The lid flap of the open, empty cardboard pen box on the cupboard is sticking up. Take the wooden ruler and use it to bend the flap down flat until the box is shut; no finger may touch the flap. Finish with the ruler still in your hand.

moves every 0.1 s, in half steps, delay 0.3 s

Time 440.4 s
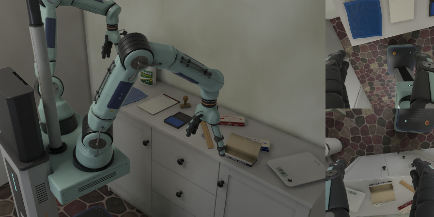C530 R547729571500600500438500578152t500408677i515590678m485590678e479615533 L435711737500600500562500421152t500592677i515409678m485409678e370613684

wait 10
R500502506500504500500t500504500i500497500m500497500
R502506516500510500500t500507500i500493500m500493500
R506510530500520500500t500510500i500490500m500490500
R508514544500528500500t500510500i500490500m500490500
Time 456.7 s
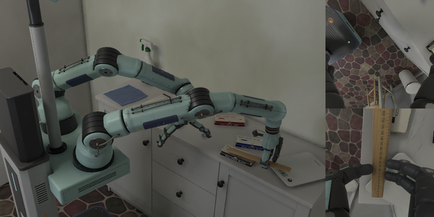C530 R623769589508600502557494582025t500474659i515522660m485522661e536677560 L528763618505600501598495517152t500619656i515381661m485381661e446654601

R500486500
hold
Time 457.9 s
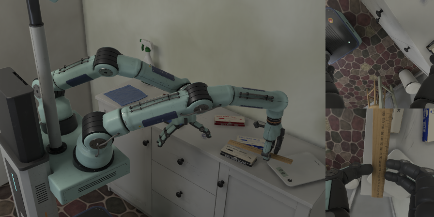C530 R623759589508600502557494582025t500474659i515522660m485522661e534673561 L528763618506600501598494517152t500619656i515381661m485381661e446654601

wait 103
Rt500515491i500490496
hold
hold
hold
hold
hold
hold
hold
hold
hold
hold
hold
hold
hold
hold
hold
hold
hold
hold
hold
hold
hold
hold
hold
hold
hold
hold
hold
hold
hold
hold
hold
hold
hold
hold
hold
Rt500514492i500489495
done
